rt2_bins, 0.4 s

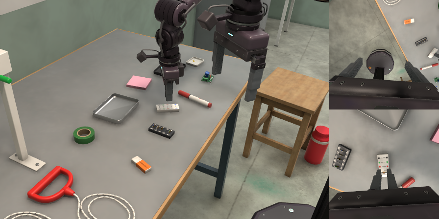R 466 -394 56, -3 1 -100, -32 -95 0, 14. L 511 -31 309, 0 0 -100, 0 -100 0, 110. Camera 930 468 655, -38 -74 -56, -90 44 4

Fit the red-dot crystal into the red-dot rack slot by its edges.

0 128 129 118 122 112 126 228 128 128 128 128 128 128 0
